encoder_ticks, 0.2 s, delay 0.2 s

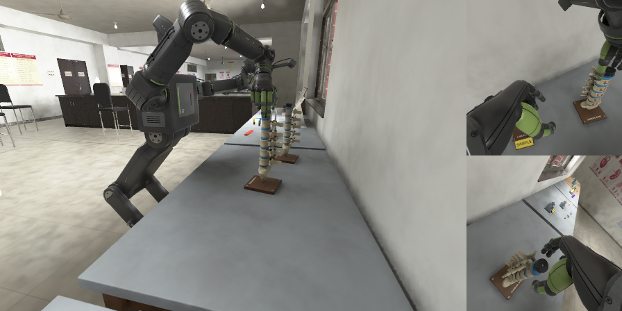R joints 133 10 -127 88 113 -101 141, 479 -138 290, 0 0 -100, 10 -100 0, 60, tips 15 9 124, 23 84 125, 6 84 125, -10 39 64, -22 40 58. L joints 98 48 -77 121 76 -70 80, 456 74 291, -3 -41 -91, -100 7 0, 32, tips 15 -14 124, 15 -79 125, 7 -44 74, -10 -40 66, -22 -40 59. Torso joints 378. Base. Camera 565 -941 391, -24 92 -31, 97 25 -1
3566,2166,604,3045,3332,904,3652,60,15,9,124,23,84,125,6,84,125,-10,39,64,-22,40,58,3164,2599,1169,3422,2907,1246,2962,32,15,-14,124,15,-79,125,7,-44,74,-10,-40,66,-22,-40,59,378,0,0,2048

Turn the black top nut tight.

3607,2224,616,3065,3294,892,3556,61,14,8,124,23,84,125,6,84,125,-10,40,66,-21,40,59,3165,2597,1169,3422,2907,1245,2963,33,15,-14,125,15,-79,125,7,-44,74,-10,-40,66,-22,-40,59,378,0,0,2048
